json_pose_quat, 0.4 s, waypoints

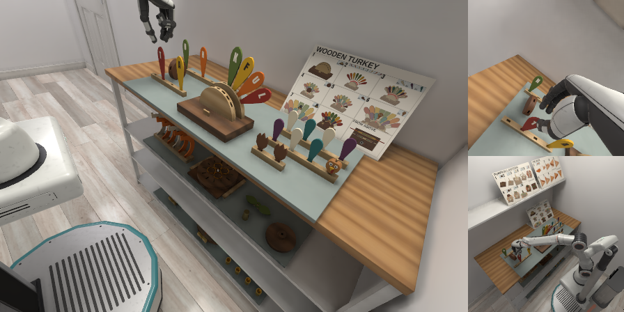R 606 371 1071, 6 2 -100, 98 18 6, 24, tips 21 44 177, 33 89 178, 9 89 178, -14 57 94, -31 56 85. Base. Camera 219 -557 1297, 54 54 -65, 77 -62 12
{"arm": {"position": [0.606, 0.371, 1.071], "rotation": [0.016, 0.638, 0.769, 0.024], "gripper": 0.024, "thumb": [0.021, 0.044, 0.177], "index": [0.033, 0.089, 0.178], "middle": [0.009, 0.089, 0.178], "ring": [-0.014, 0.057, 0.094], "little": [-0.031, 0.056, 0.085]}, "base": [0.000, 0.000, 0.000]}

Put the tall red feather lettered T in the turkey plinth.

{"arm": {"position": [0.607, 0.371, 1.013], "thumb": [0.021, 0.043, 0.177], "middle": [0.009, 0.089, 0.179], "little": [-0.030, 0.056, 0.085]}}
